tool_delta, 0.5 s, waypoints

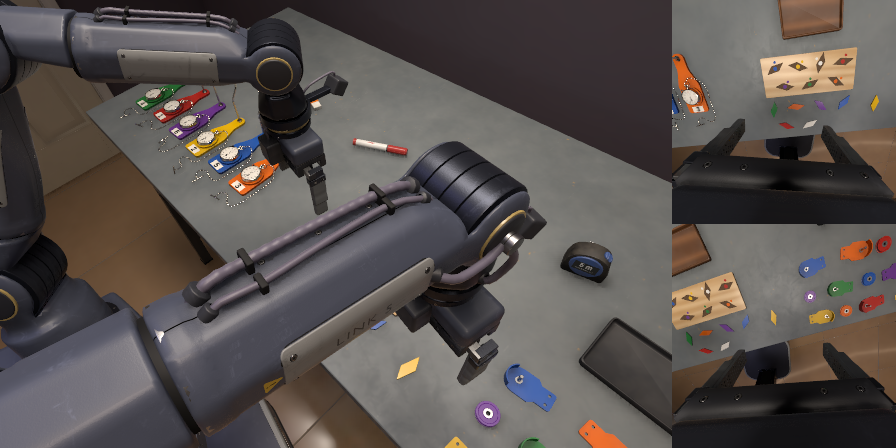R 68 454 188, 0 100 0, 53 0 -85, 110. L -100 491 460, 0 100 0, 53 0 -85, 110. Camera 700, -7 79 60, 100 9 0

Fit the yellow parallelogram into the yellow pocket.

R506479579500501507439 L491461497500500500500
